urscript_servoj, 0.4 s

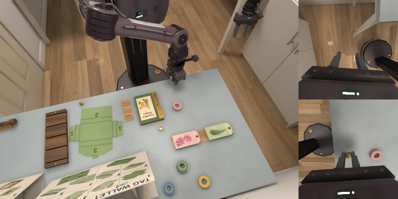R joints 115 10 -119 104 -60 17 -79, 427 2 64, 2 2 -100, 99 -14 1, 18. L joints 37 114 -48 117 -61 17 -97, 354 473 96, 18 -12 -98, -39 -92 4, 46. Torso joints 674. Base. Camera 843 -336 849, -43 19 -88, 47 88 -4
servoj([2.0058, 0.1717, -2.0714, 1.8157, -1.0413, 0.2969, -1.3781]) # right
rq_move(213) # right
servoj([0.6452, 1.9823, -0.8404, 2.0413, -1.0670, 0.2884, -1.6934]) # left
rq_move(148) # left
set_torso([0.674])
set_base([0.000, 0.000, 0.0000])

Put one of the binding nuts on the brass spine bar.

servoj([2.1850, 0.4331, -2.1828, 2.0154, -0.9996, 0.3450, -1.9116]) # right
rq_move(255) # right
servoj([0.6425, 1.9774, -0.8364, 2.0355, -1.0709, 0.2881, -1.6954]) # left
set_base([0.000, 0.000, -0.0001])
